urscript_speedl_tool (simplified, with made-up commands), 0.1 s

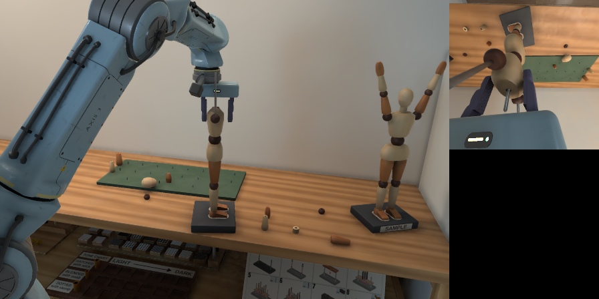R -40 243 910, 0 100 1, -100 0 0, 53. Camera 541, 1 34 94, 100 -2 0

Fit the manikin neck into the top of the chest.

speedl(in_tool([0.005, 0.013, -0.010, 0.00, 0.00, 0.00]), a=5)
rq_move(51)
